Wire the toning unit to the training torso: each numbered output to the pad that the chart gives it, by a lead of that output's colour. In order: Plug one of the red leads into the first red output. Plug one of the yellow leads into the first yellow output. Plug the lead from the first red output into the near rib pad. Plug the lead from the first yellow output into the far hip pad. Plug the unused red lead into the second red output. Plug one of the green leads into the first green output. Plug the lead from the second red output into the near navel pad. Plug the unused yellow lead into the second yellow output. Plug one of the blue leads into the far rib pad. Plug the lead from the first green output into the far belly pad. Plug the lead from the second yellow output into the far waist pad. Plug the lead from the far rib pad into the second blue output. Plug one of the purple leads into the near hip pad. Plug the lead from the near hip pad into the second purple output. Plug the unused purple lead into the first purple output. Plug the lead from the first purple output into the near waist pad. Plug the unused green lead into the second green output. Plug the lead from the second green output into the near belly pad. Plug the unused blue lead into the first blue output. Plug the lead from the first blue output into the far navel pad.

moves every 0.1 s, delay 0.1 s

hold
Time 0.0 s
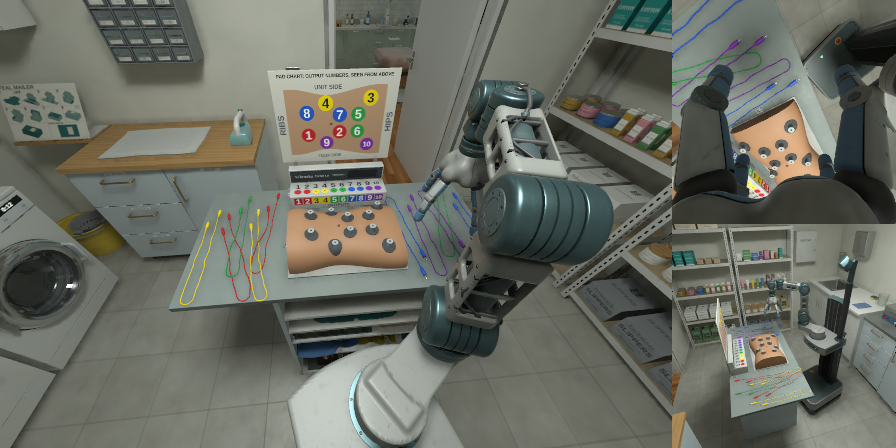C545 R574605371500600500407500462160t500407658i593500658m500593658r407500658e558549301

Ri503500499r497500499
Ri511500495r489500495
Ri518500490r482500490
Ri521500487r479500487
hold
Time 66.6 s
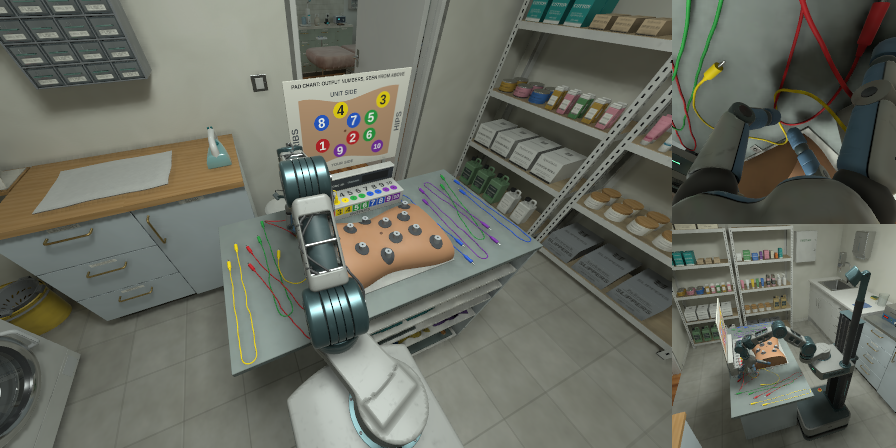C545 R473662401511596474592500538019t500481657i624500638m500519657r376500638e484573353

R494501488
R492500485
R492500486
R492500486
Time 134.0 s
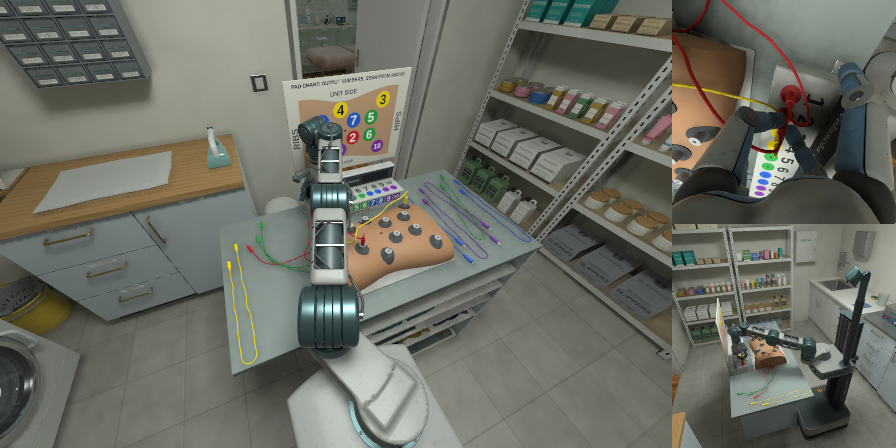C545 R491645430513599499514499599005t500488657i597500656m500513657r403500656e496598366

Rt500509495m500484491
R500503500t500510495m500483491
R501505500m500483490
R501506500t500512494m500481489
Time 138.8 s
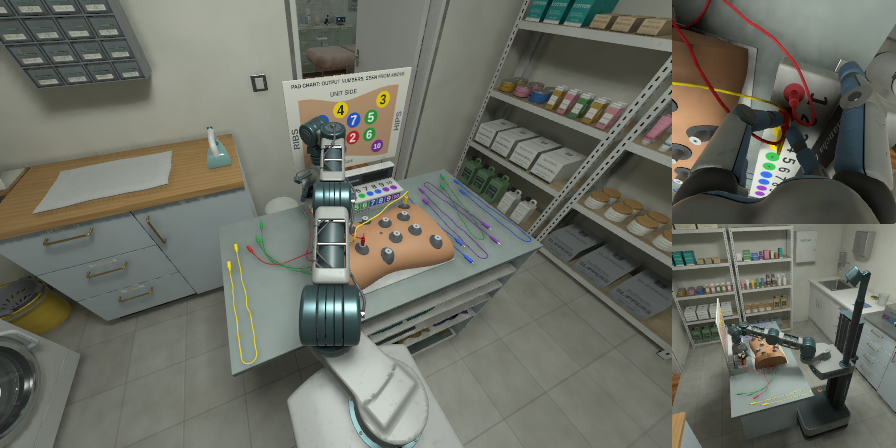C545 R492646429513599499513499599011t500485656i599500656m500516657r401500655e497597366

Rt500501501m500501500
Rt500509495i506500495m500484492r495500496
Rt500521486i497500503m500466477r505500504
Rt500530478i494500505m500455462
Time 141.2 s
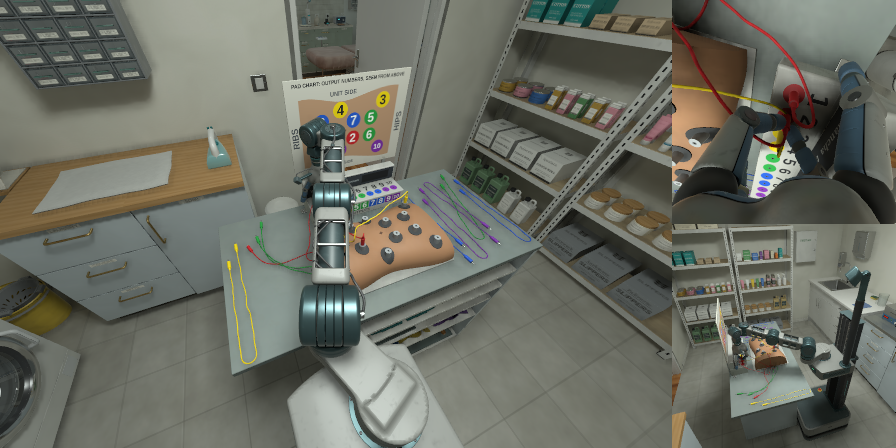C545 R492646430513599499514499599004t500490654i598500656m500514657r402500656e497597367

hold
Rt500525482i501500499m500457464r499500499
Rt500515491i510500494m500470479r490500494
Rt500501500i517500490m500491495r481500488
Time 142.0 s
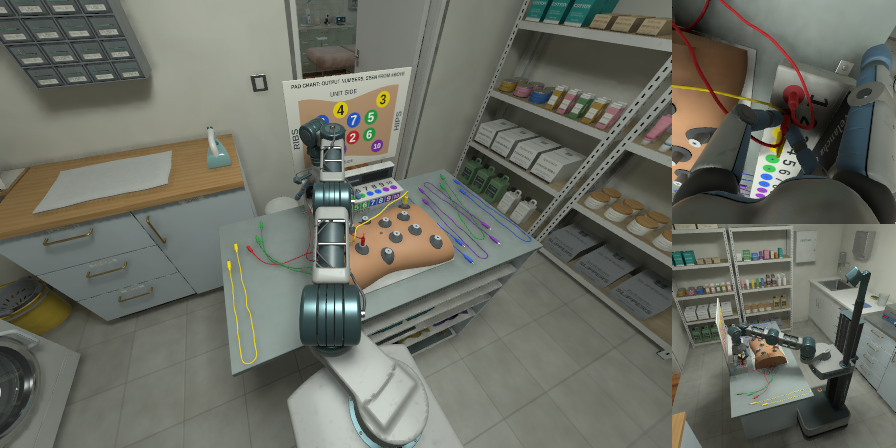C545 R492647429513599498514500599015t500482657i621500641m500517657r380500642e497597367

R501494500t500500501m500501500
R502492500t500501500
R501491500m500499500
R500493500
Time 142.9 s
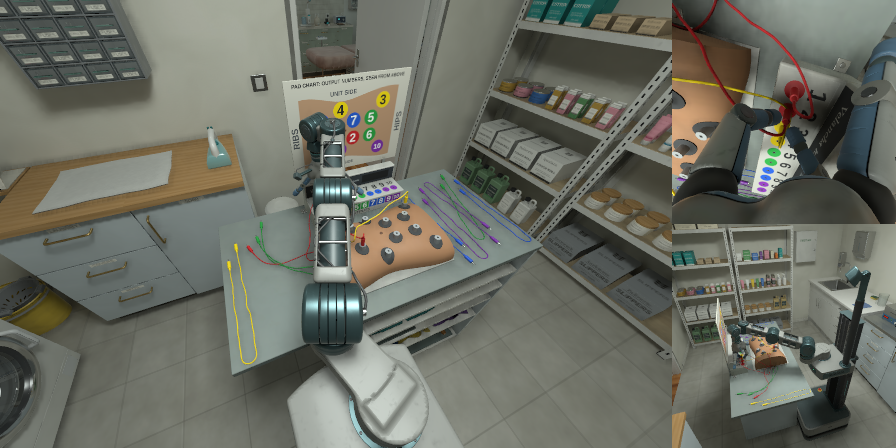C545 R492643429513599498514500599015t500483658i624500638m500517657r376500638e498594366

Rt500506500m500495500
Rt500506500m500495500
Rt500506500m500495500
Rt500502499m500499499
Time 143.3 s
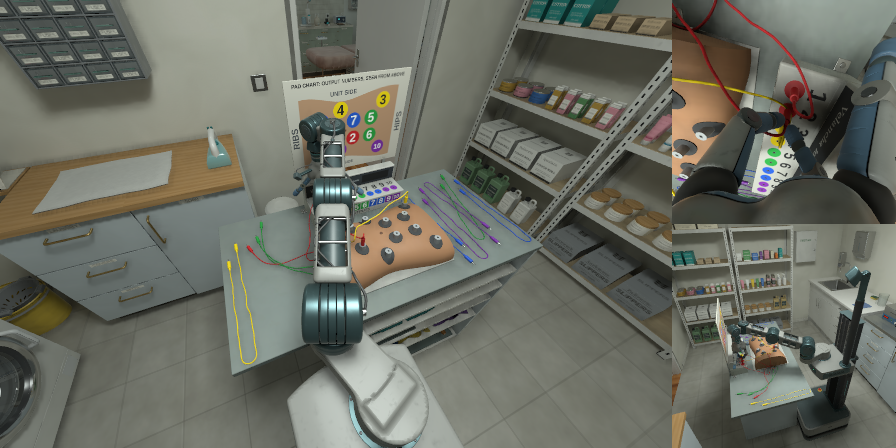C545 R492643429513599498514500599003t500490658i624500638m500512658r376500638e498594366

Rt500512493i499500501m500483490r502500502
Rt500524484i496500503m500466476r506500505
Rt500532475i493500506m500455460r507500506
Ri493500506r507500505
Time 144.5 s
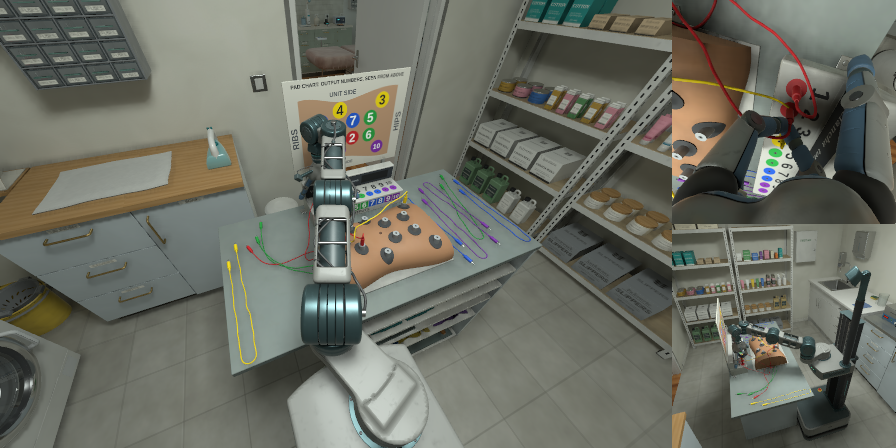C545 R492644430513599499515499599000t500497654i604500653m500506656r396500652e497595367

R494515501i497500501r506500503
R494517501i496500502
R495519501i496500502
R495519501i496500502
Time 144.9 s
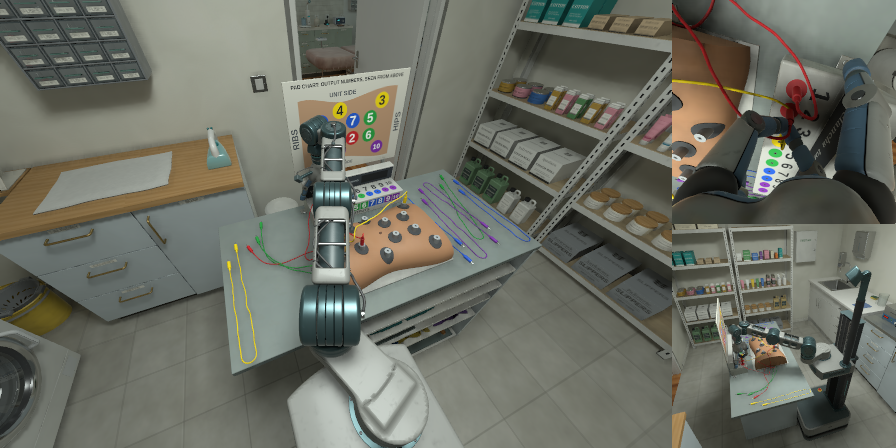C545 R492644430514599500514498599000t500497654i601500654m500507656r402500656e497597367

hold
R494513502
R494507501
R493502501
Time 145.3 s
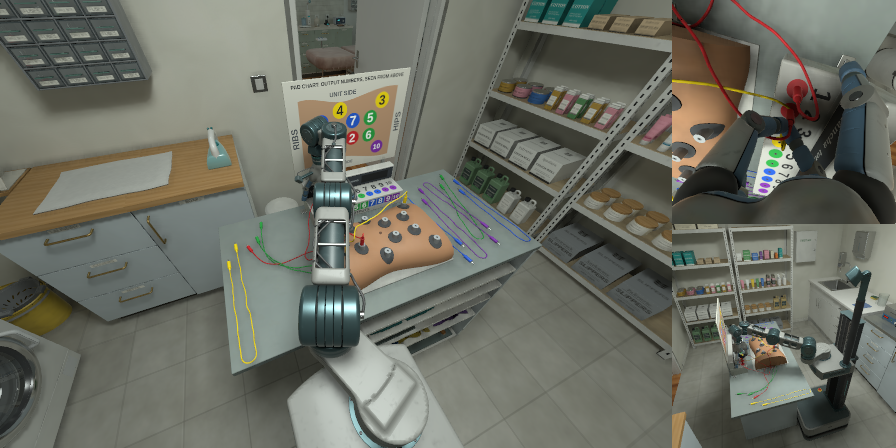C545 R493644430514599500514498599000t500497654i598500656m500508656r403500656e497596367

R494499501t500525481m500459464
Rt500526480m500459462
Rm500458461
hold
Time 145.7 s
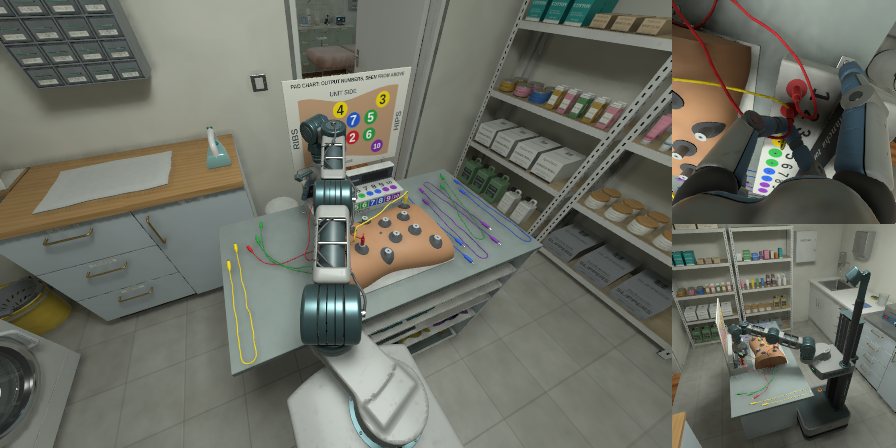C545 R493644429514599499514499599000t500496655i598500656m500508657r403500656e497595366

hold
R499500500500500500500
hold
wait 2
R500500500500500500500
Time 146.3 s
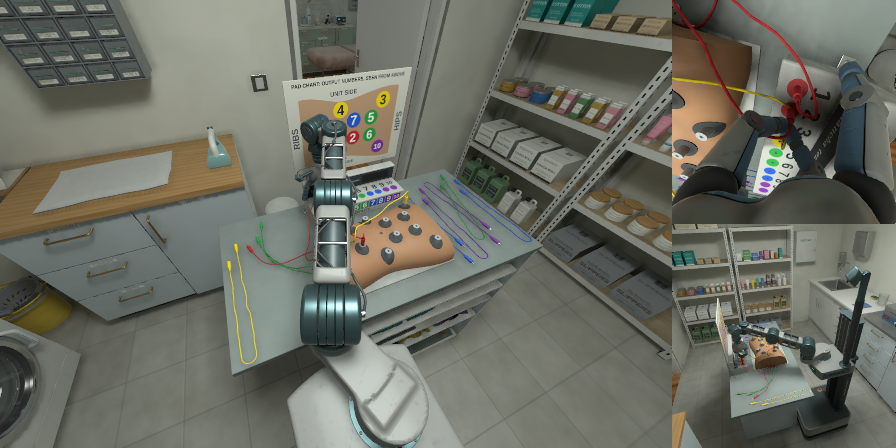C545 R493644429514599498515499599000t500496655i598500656m500508657r403500656e498595366

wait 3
Rm500458462
Rt500519486i506500497m500466472r494500497
Rt500502496i515500491m500487490r482500490
Rt500489502i519500489m500506500r483500490
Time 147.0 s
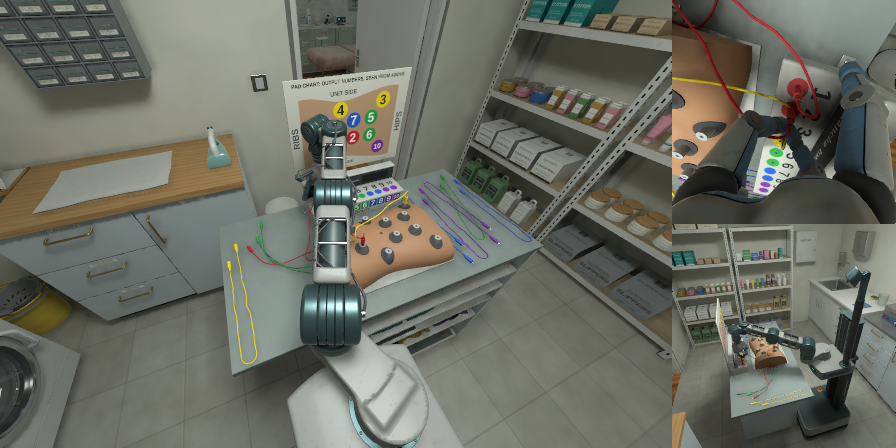C545 R494644429514599498515500599000t500496655i601500654m500508657r400500654e498595366

Rt500487504i517500488m500511502r483500489
Rt500487504i514500489m500514503r489500491
Rt500494502m500512503r491500492
Rt500499500m500509502
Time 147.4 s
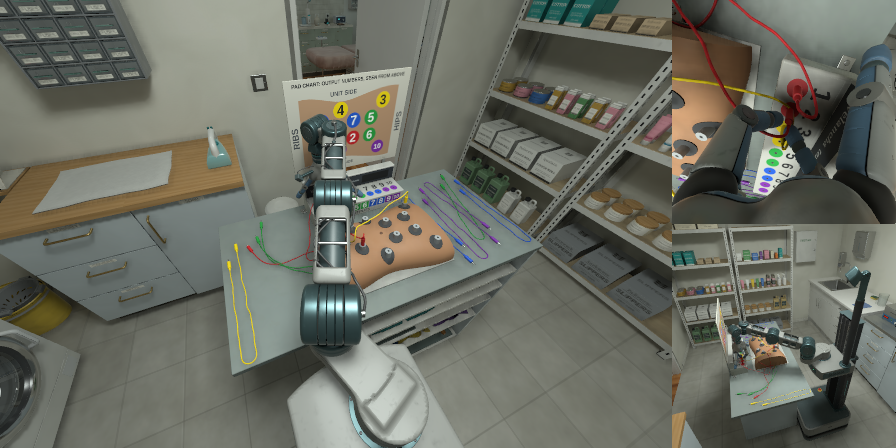C545 R493644429514599498514499599014t500483657i621500641m500516656r380500642e498595366

hold
R499501501m500505502
R497503501501499501500m500504502
R497504501m500503502
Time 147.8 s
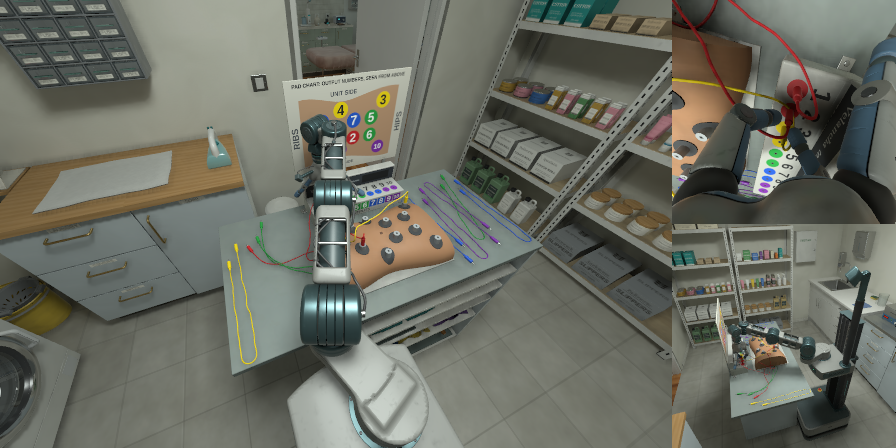C545 R493644429514599499514499599018t500483657i624500638m500520657r376500638e498596366

R497504500m500502501
Rm500498500
Rm500496499
R500500500m500496499
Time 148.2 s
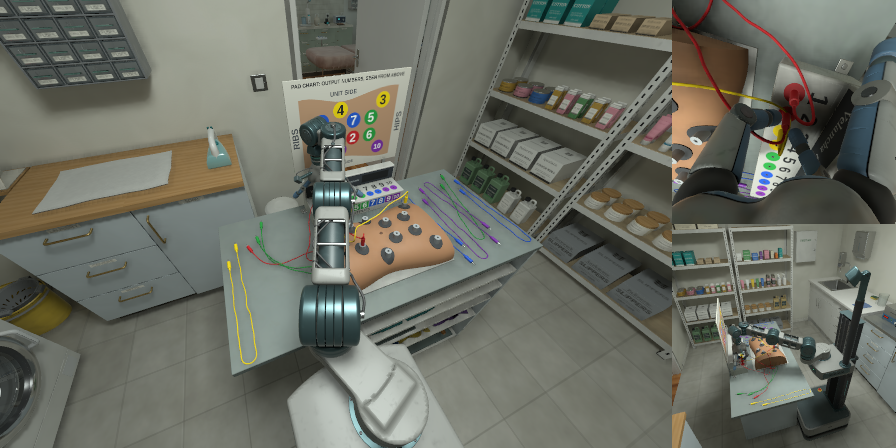C545 R492645429513599499514499599019t500483657i624500638m500521659r376500638e497596366

Rm500497499
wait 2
Rt500505500m500494500
hold
Rt500505500m500494500
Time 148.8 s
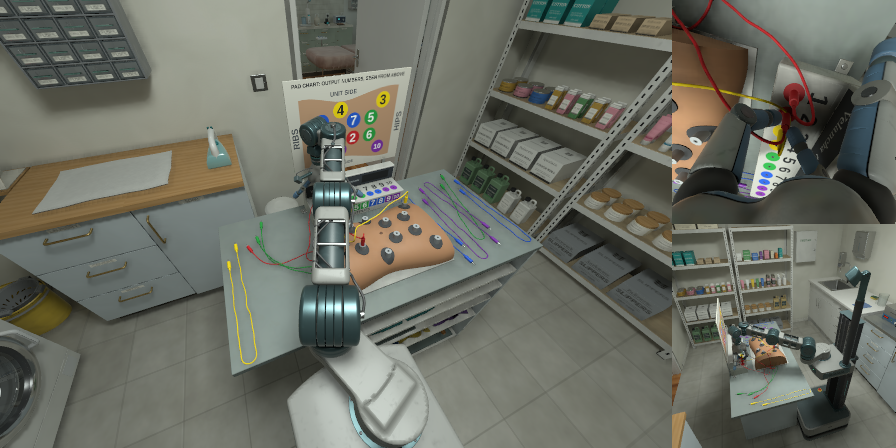C545 R492645429513599499514499599011t500485657i624500638m500515658r376500638e497596366

Rt500501500m500498499
Rt500508496i499500501m500486493r501500501
Rt500517490i496500504m500474484r504500504
Rt500522486i493500506m500466476r507500506
R500500500i493500506r507500506
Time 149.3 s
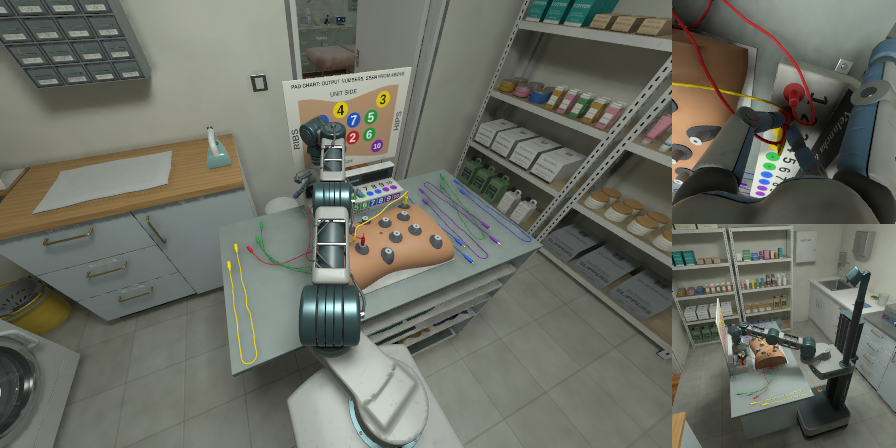C545 R492646429513599499514499599005t500488657i622500640m500513658r378500640e497597366

Ri493500505r507500505
Rt500516491i493500505m500473483r507500505
R500498500t500510495i493500505m500481490r507500505
R500496500t500509495i493500505m500483491r507500505
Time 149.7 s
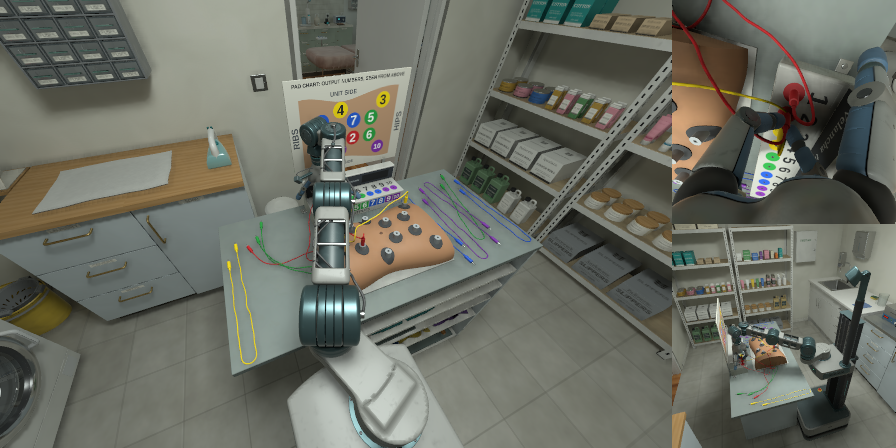C545 R492646429513599499514499599005t500489657i613500647m500513658r387500647e497597366

R500494500i493500505r507500505
R500493499t500512493i494500504m500479488r506500503
R500491499t500515492i497500502m500476486r502500501
R500490499t500516491i499500500m500474483
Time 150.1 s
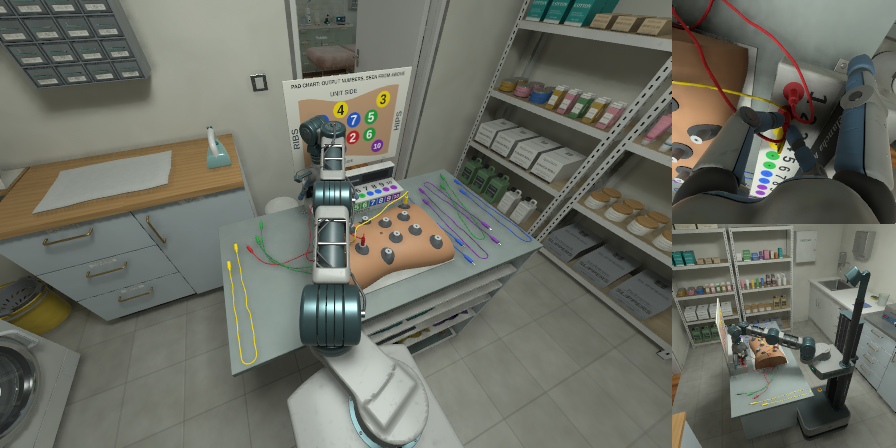C545 R492644429513599499514499599005t500488657i605500653m500513658r395500653e498595366

R499491500t500516490i501500499m500473481r503500502
R497494500i500500499m500479485r503500502
R496494499t500513492i498500501m500479484r502500501
R497493499t500497503i515500489m500502503r483500488
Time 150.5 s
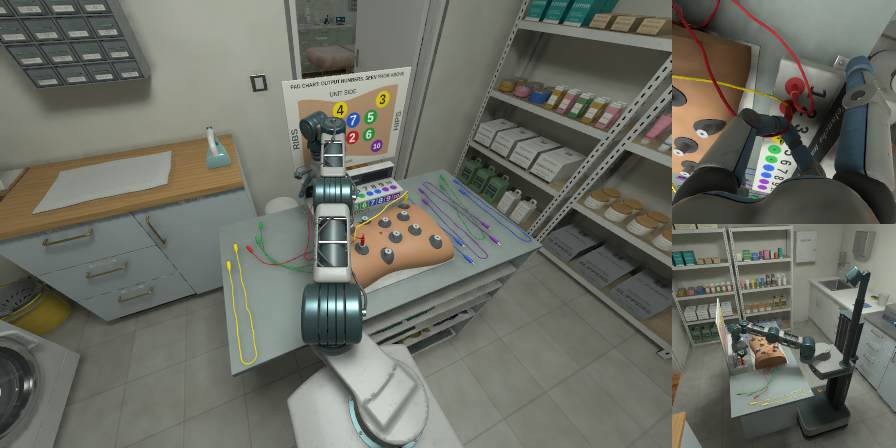C545 R492641429513599499514499599000t500494654i605500652m500505655r397500654e498593366

R498493499t500499503i520500486m500501503r478500484
Rm500499502
Rt500504501m500495500
Rt500505500m500493499
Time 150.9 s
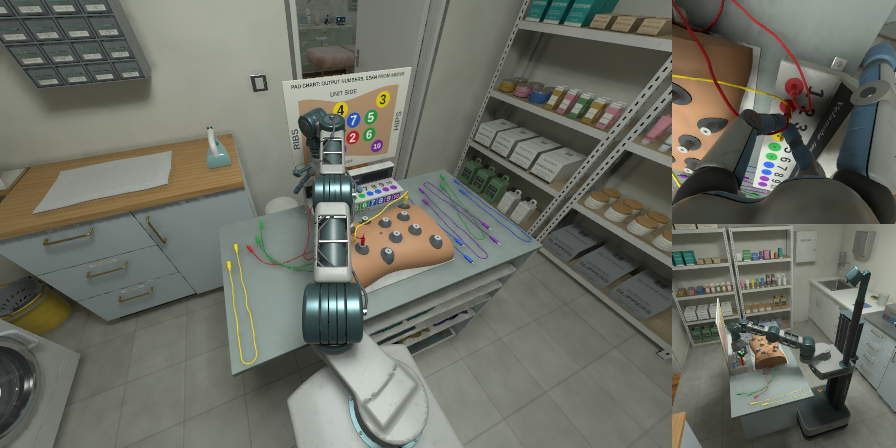C545 R492639429513599499514499599000t500492658i622500640m500508659r378500640e498591366

R500501500t500506499
Rt500510495i499500500m500485492r501500501
Rt500518489i496500503m500472482r504500503
Ri496500504m500472481r504500504
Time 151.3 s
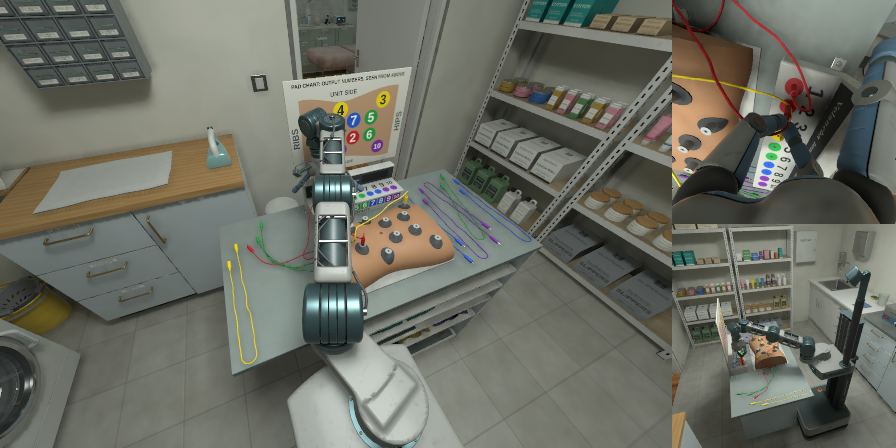C545 R492639429513599500514499599000t500493659i623500639m500508660r377500639e498591366

Rt500508493i499500501m500484489r501500501
Rt500495498i502500498m500502496r498500498
Rt500489499i503500497m500511498r497500497
R500500500t500489500m500512499
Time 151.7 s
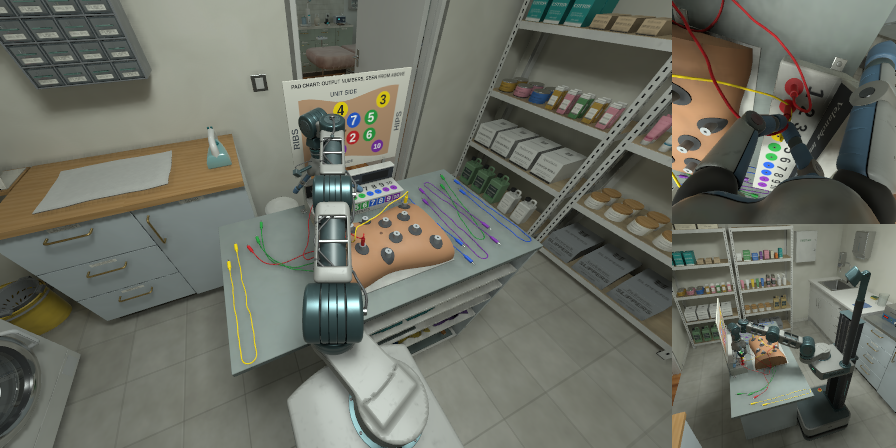C545 R492639429513599499514499599000t500491657i622500640m500508657r378500640e498591366

Rt500491501m500511500
Rt500497500i501500499m500504500r499500499
hold
Rt500501500m500499500
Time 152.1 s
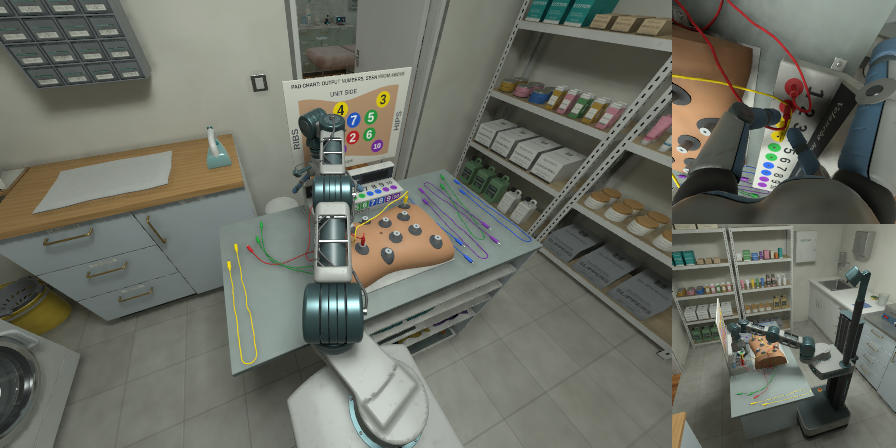C545 R492639429513599499514499599019t500481657i624500638m500519657r376500638e498591366

hold
R500503500
R500509500
R499515500499500500500
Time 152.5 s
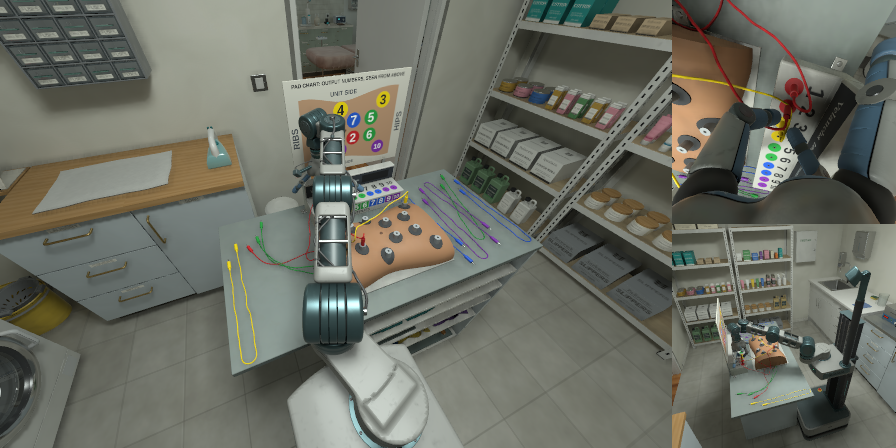C545 R492640429513599499514499599017t500482657i624500638m500518657r376500638e497593366

R499518501
R500516501
R500508500
hold
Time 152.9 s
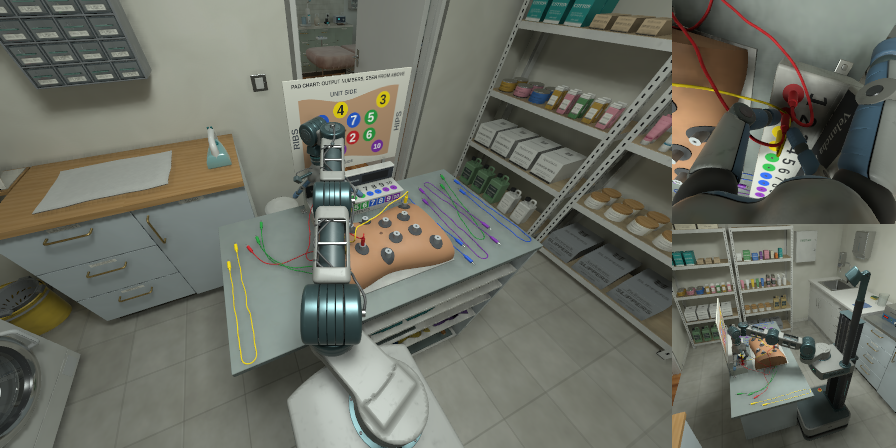C545 R492647430513599498514500599017t500482657i624500638m500518657r376500638e497598367

Rm500499501
hold
Rt500505500m500496500
Rm500495500
Rt500505500m500494500
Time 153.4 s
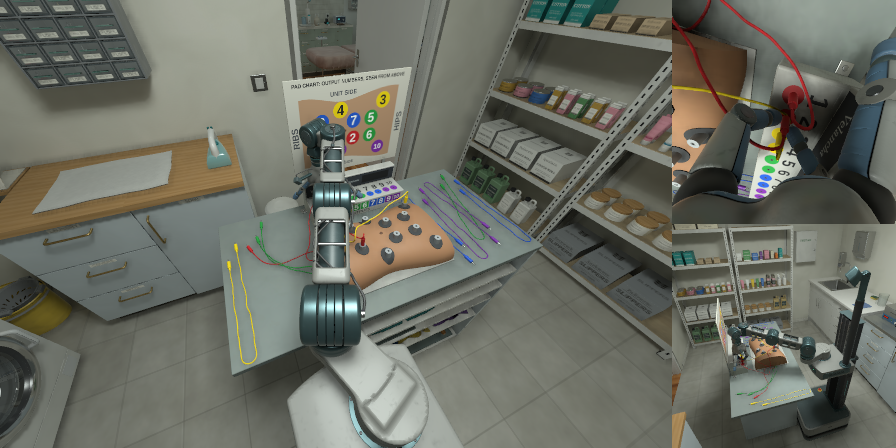C545 R492647430513599498514500599011t500485657i624500638m500516658r376500638e497598367

Rt500505500m500494500
Rt500503499m500495498
Rt500512494i496500504m500481490r504500504
Rt500520488i493500506m500470480r506500505
Rt500523486m500465476r507500506
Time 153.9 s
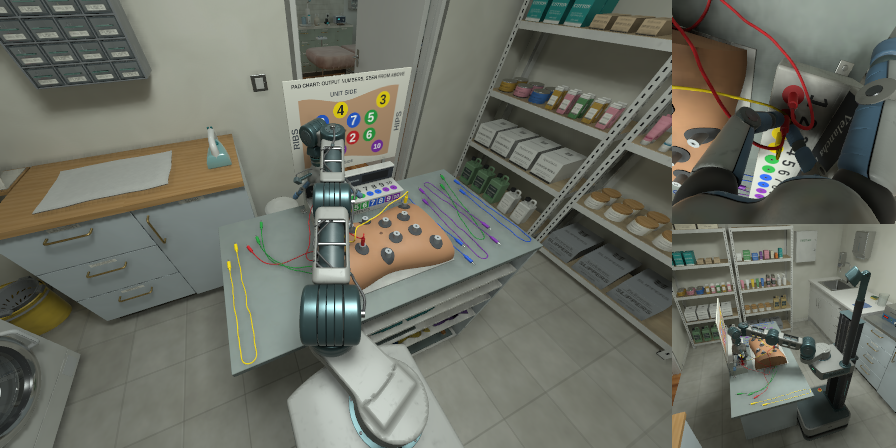C545 R492647430513599498514500599006t500488658i622500640m500513658r378500640e497597367

Ri493500505m500466476r507500505
Ri493500505r507500505
Ri493500505r507500505
Ri493500505r507500505
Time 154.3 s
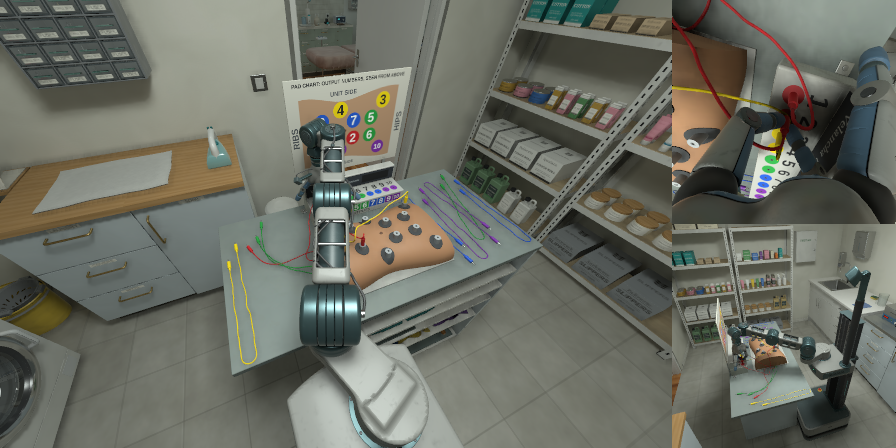C545 R492647430513599499514500599005t500489657i614500646m500513658r386500646e497598367

Ri493500505r507500505
R500499500i493500504r507500504
R500497500i493500504r507500504
R500495500i494500503r507500504
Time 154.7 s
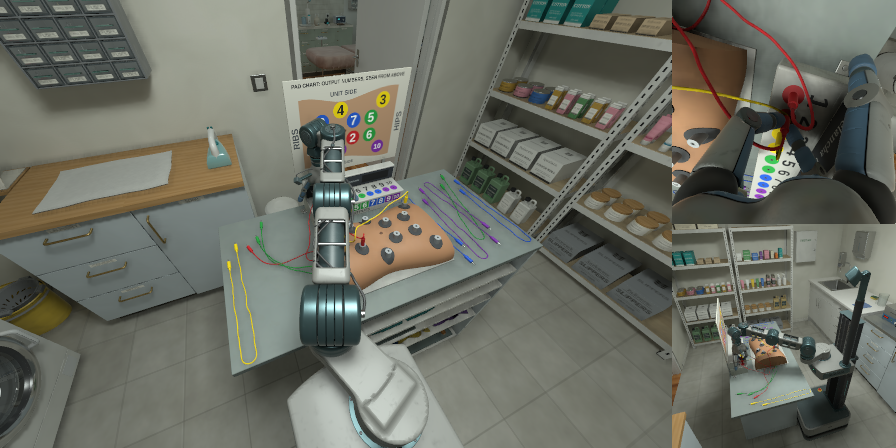C545 R492647430513599498514500599005t500489657i605500652m500513658r395500652e497597367

R500493500i494500503r507500503
R500491500
R500489499
R500492499
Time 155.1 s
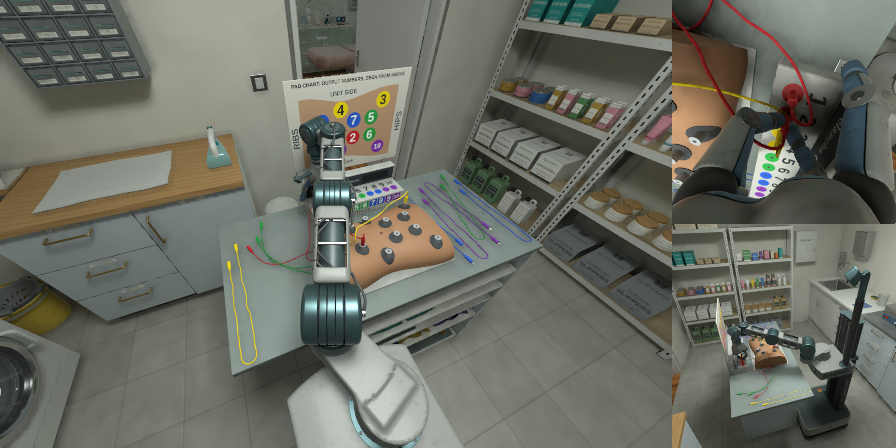C545 R492644430513599499514500599005t500489657i599500655m500513658r402500655e497595367

R500491500
R500488500
R500485500
R500483500
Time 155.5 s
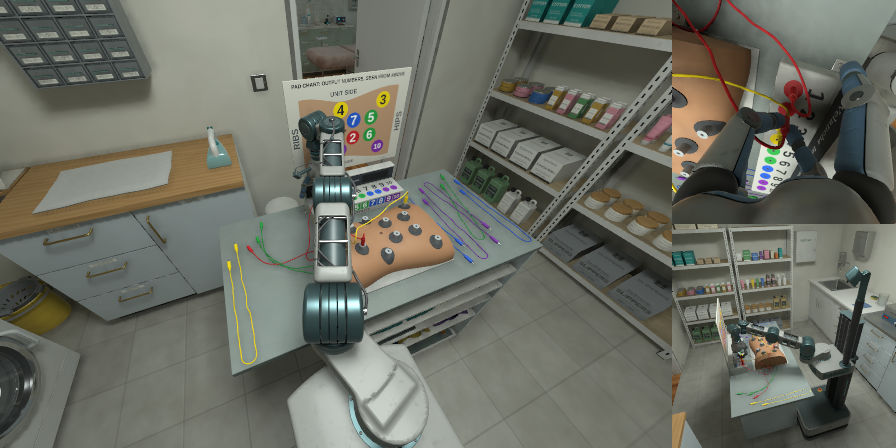C545 R491640430513599499514500599005t500489657i599500655m500513658r403500655e498591366

R501481500
R500481500
R500484500
R500489500
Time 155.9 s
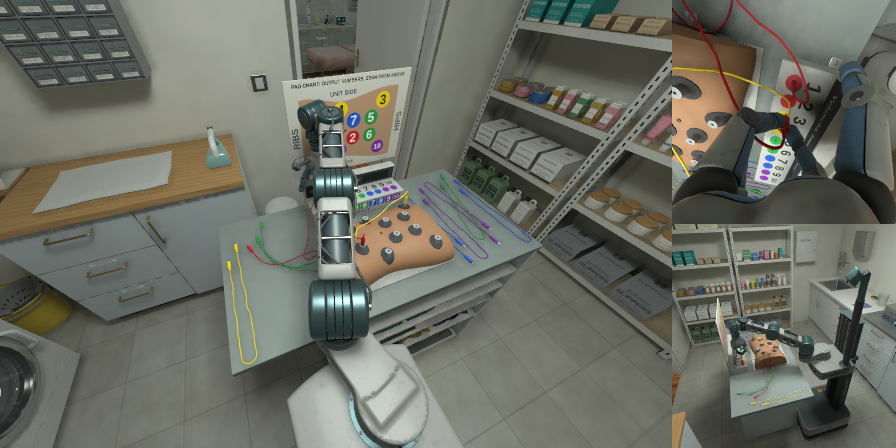C545 R491632430513599499514500599005t500489657i599500655m500513658r403500655e498585366

hold
hold
R500500500
hold
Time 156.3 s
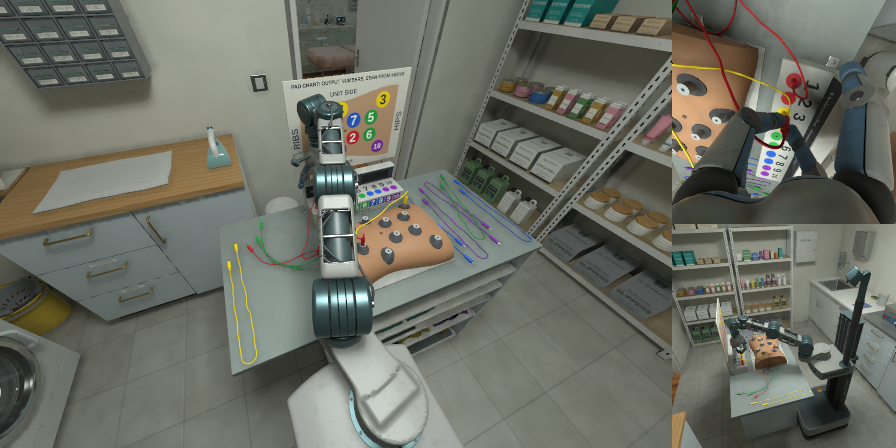C545 R492630430513599498514500599005t500489657i599500655m500513658r403500655e498585366

hold
R502509505500496503500
R503519509501492505500
R504521509501493504500
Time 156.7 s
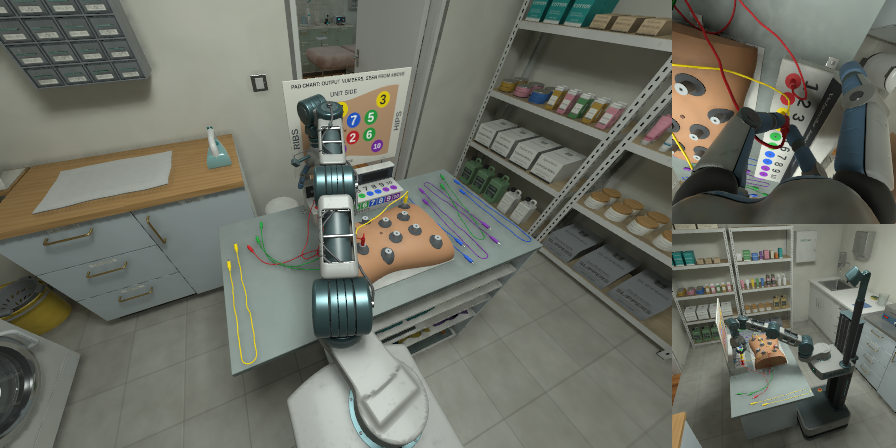C545 R492633431510599499510500600005t500489657i599500655m500513658r403500655e500585366

R501517505501495502500
R500514503500498501500
R501513501
R502513500
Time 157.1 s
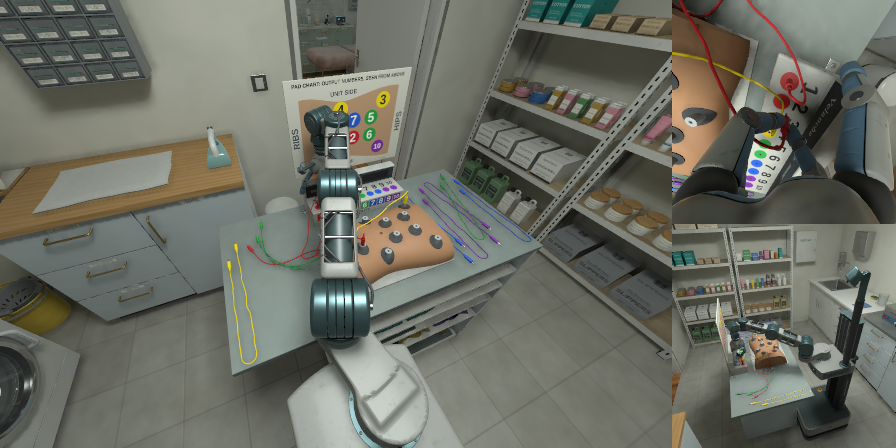C545 R493640433508600500504500600005t500489657i599500655m500513658r403500655e501590368

R501512497
R503506493
R506502489
R507500486
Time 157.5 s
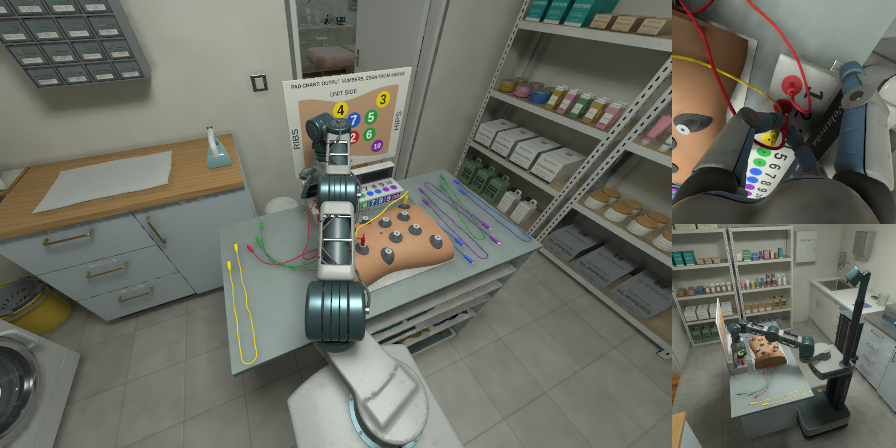C545 R494644431507600500504499600005t500489657i599500655m500513658r403500655e501592365

R506500485
R506500485
R507500486
R507501487
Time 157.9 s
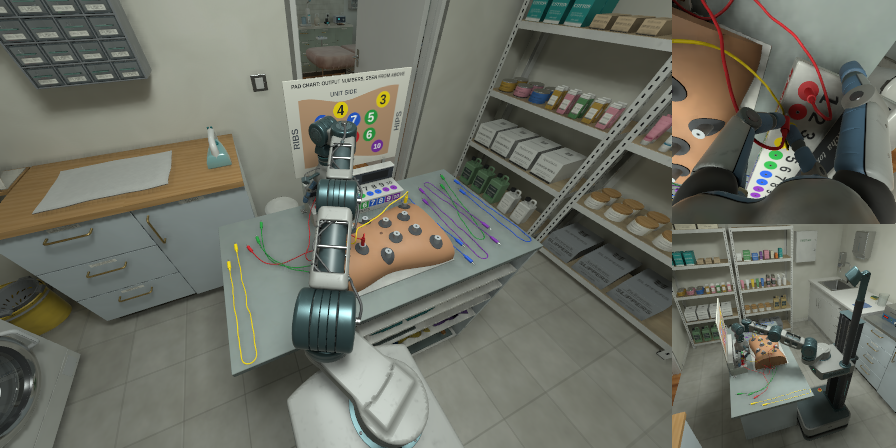C545 R496644425507600501504499600005t500489657i599500655m500513658r403500655e501592360

R506503487
R505506488
R503507489
R498503492
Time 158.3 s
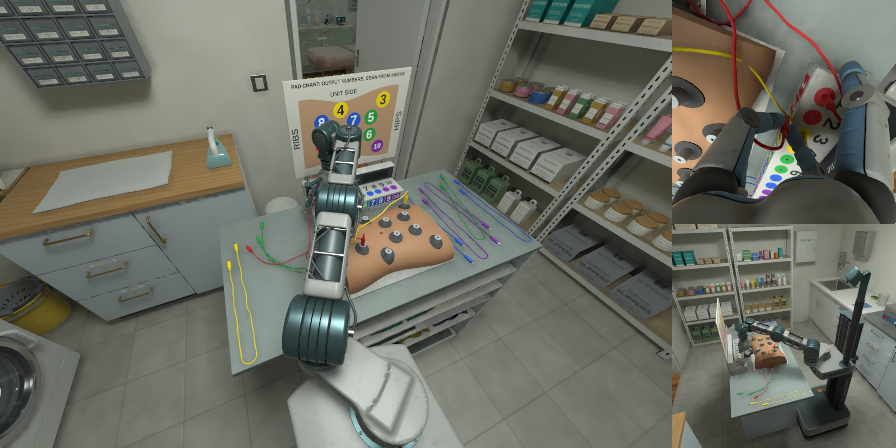C545 R499646420507600500504499600005t500489657i599500655m500513658r403500655e501593356

R493498495
R491491497
R492483499
R494475500
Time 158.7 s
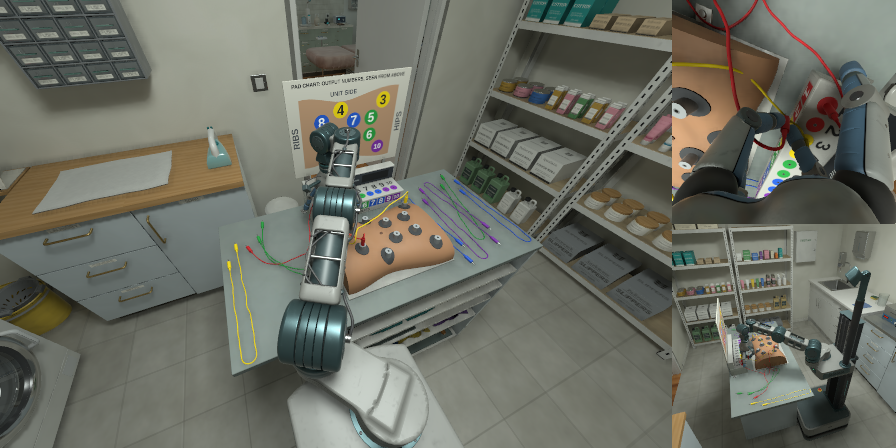C545 R496644418508600500504499600005t500489657i598500655m500513658r403500655e499590355

R496471503
R496475512
R495483521
R494493527
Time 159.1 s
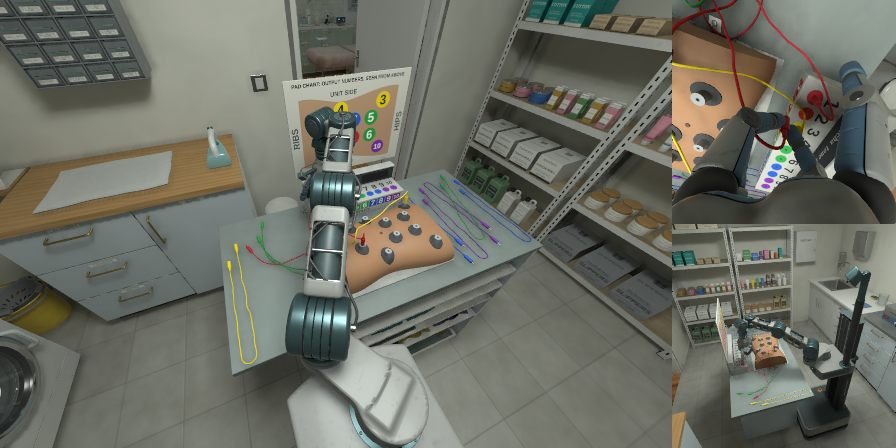C545 R494633421508600500504500600005t500489657i599500655m500513658r403500655e499581358

R494498526
R496499516
hold
hold
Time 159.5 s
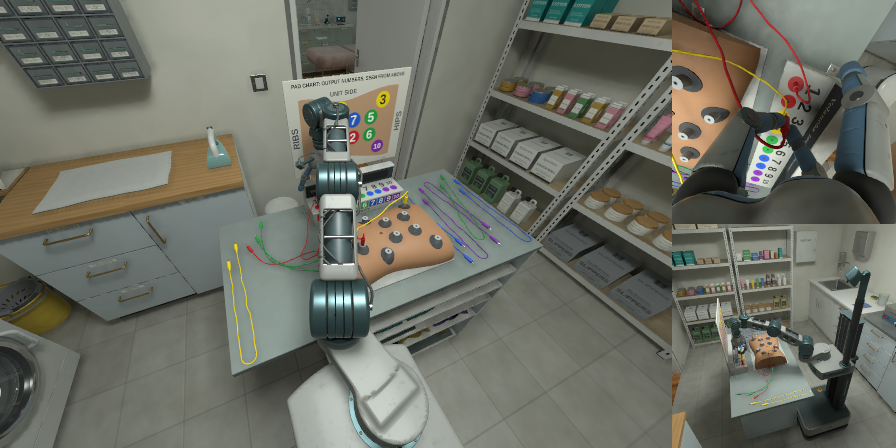C545 R492632429508600499504500600005t500489657i598500655m500513658r403500655e500581363

R499500500
hold
hold
R507500488
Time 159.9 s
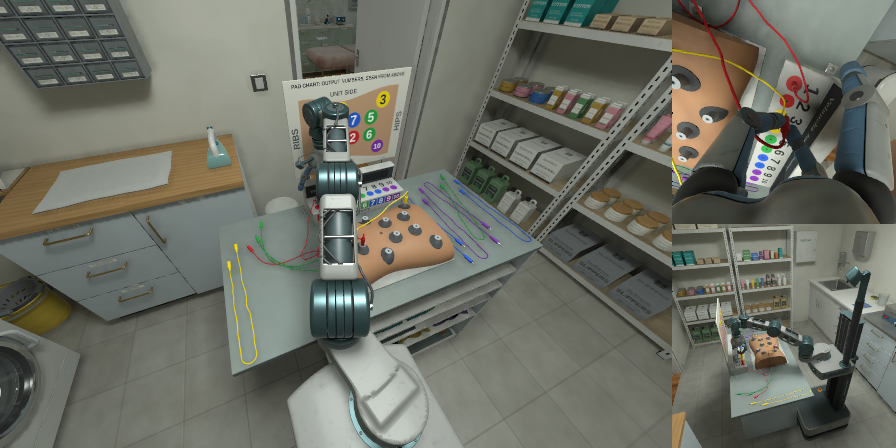C545 R492632429508600500504500600005t500489657i598500655m500513658r403500655e500582363

R514501477501499501500
R517502471
R516506472
R512515481
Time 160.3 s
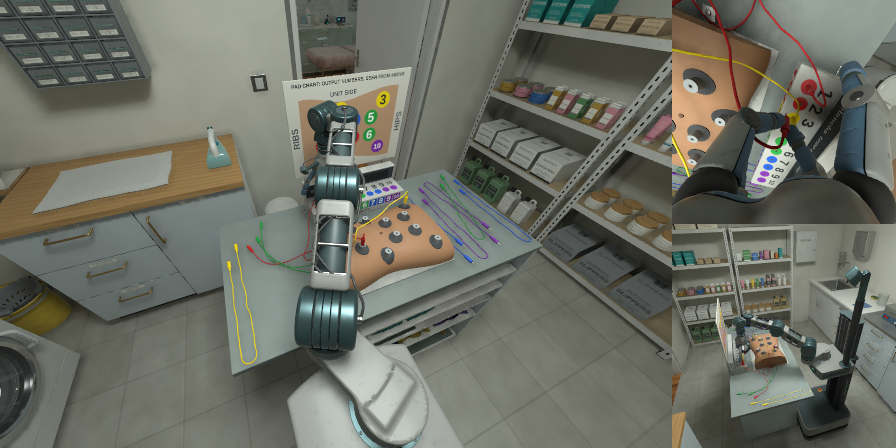C545 R497632420507600502503498600005t500489657i598500655m500513658r403500655e501581354

R507522489
R503526494
R500526496
R494520494
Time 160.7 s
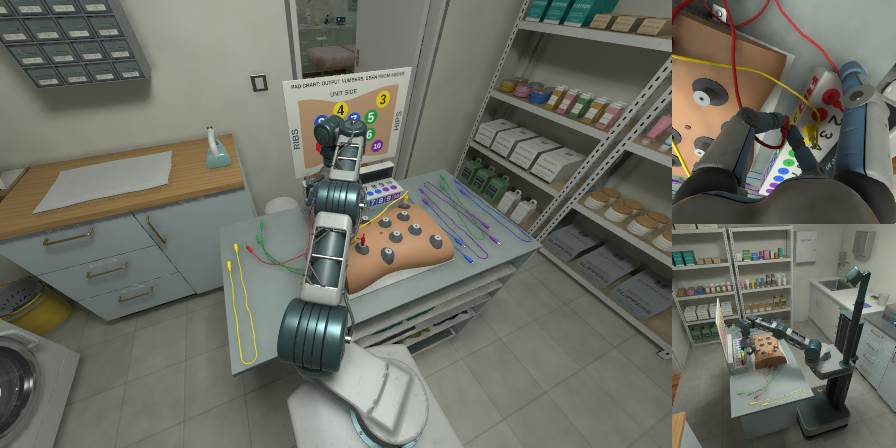C545 R500642416506600501503499600005t500489657i598500655m500513658r403500655e501590352

R486513492
R479506490
R477501489
R476500489
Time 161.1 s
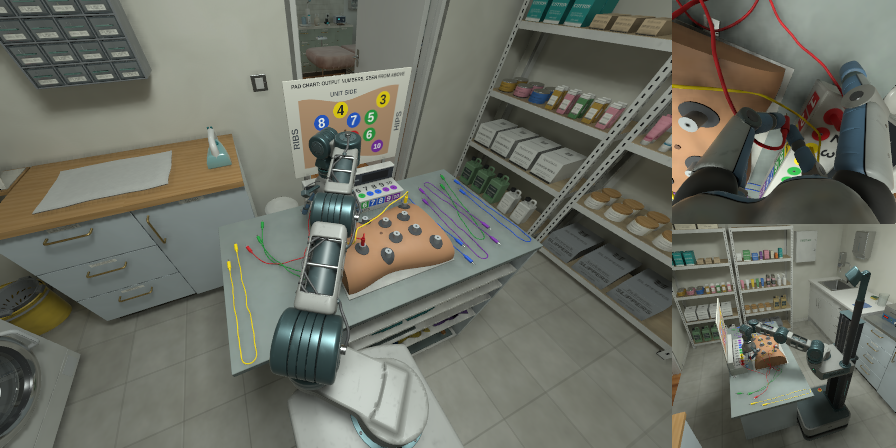C545 R493647412507600501503499600005t500489657i598500655m500513658r403500655e496593349

R475500489
R475500488
R475500488
R475500489
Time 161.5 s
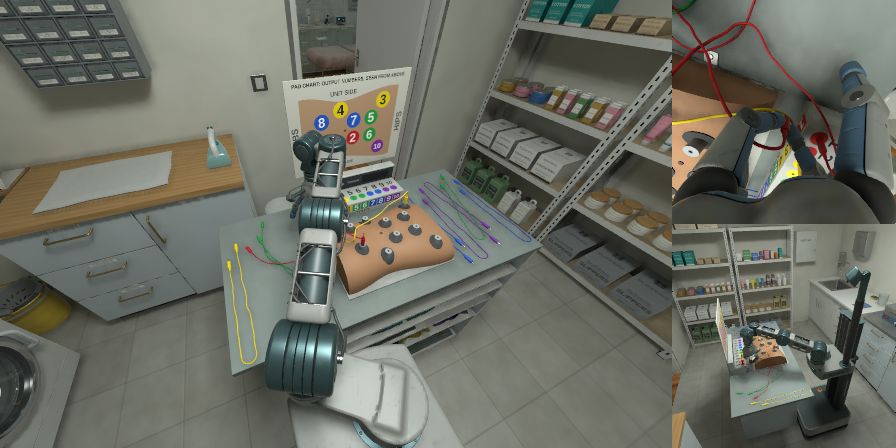C545 R483647407507600501503499600005t500489657i598500655m500513658r403500655e490593345

R475499489
R479494490
R484487492
R491477496
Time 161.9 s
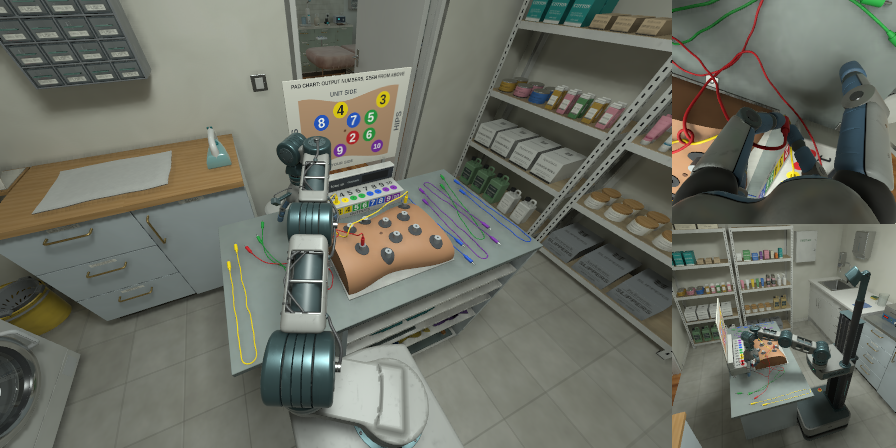C545 R474645403507600501503499600005t500489657i598500655m500513658r403500655e485591341

R498470500
R503467504
R506468508
R513477520
